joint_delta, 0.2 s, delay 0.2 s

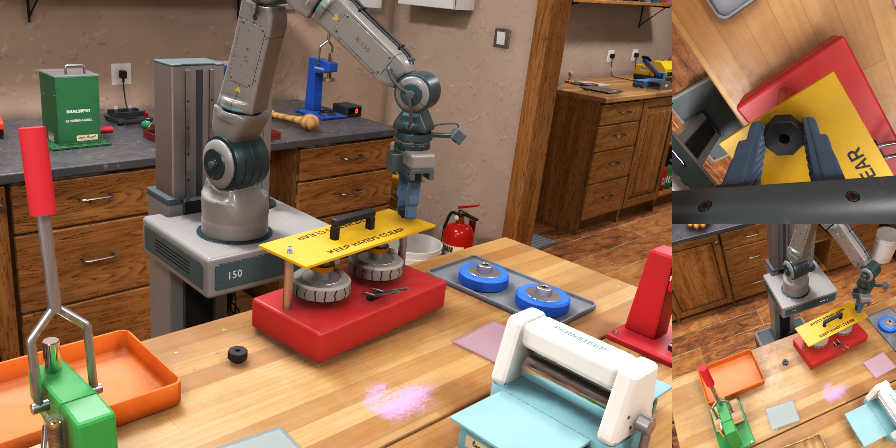R joints -8 7 17 119 -2 53 -41, 416 160 182, 0 1 -100, 92 -38 0, 30. Torso joints 539. Base. Camera 1319 -788 599, -72 61 -33, 63 77 7

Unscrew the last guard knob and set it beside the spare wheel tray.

R541500545502487497005471 B500500500
